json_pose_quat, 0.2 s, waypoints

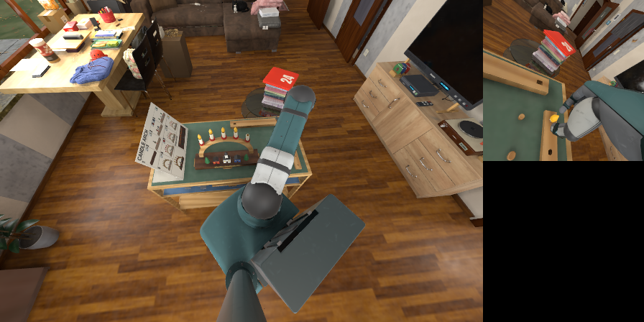R 376 -594 863, 0 1 -100, 45 -89 -1, 14, tips 15 26 124, 16 67 125, 7 44 74. Base. Camera -9 130 1709, 38 -31 -87, -63 -77 0
{"arm": {"position": [0.376, -0.594, 0.863], "rotation": [0.004, -0.973, -0.230, 0.000], "gripper": 0.014, "thumb": [0.015, 0.026, 0.124], "index": [0.016, 0.067, 0.125], "middle": [0.007, 0.044, 0.074]}, "base": [0.000, 0.000, 0.000]}

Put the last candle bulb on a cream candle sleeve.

{"arm": {"position": [0.371, -0.613, 0.852], "rotation": [0.000, -0.975, -0.223, 0.000]}}
